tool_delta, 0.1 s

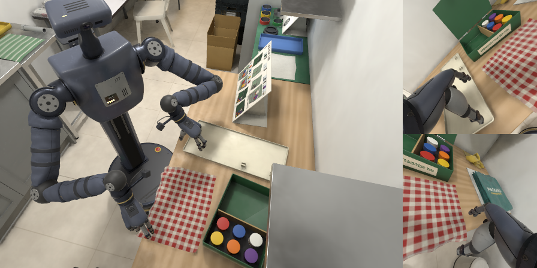R -221 914 254, -1 100 1, 55 1 -83, 88, tips 15 -4 124, 23 98 127, 6 101 125, -10 40 67, -21 39 60. L -46 877 592, 0 100 0, -89 0 46, 93, tips 15 8 124, 23 -99 126, 6 -101 125, -10 -40 66, -21 -39 60. Base. Camera 1002, 0 81 59, 100 0 0

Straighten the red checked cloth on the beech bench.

R508515504500500485480t500512500i500494498m500487500r500500501l500500500 L517495510500500496480t500488500i500509499m500512500r500500501l500500500 B500500500
